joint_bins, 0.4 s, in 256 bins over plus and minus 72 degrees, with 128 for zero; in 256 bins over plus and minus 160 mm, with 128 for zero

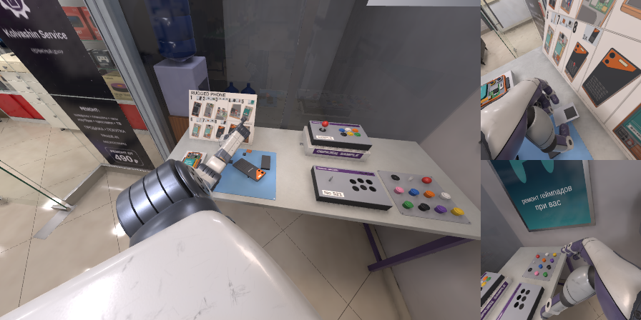R joints 79 54 -66 139 -147 88 -43, 529 -133 417, 58 58 -57, 73 -68 7, 96, tips 15 -12 123, 21 106 124, 4 106 125, -13 107 122, -28 104 102. L joints 18 36 20 60 -15 -80 106, 439 738 24, 27 21 -94, 62 -79 0, 24, tips 16 -20 106, 16 -74 108, 6 -44 74, -10 -40 66, -21 -39 60. Torso joints 812. Base. Head 57 46. Camera 93 68 672, 37 58 -72, 84 -54 0

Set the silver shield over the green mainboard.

128 128 128 128 128 128 128 255 128 128 128 128 128 128 128 128 128 128 128 128 128 128 128 130 128 127 120 127 134 129 63 128 128 128 128 128 128 128 128 128 128 128 128 128 128 128 128 128 128 128 128 128
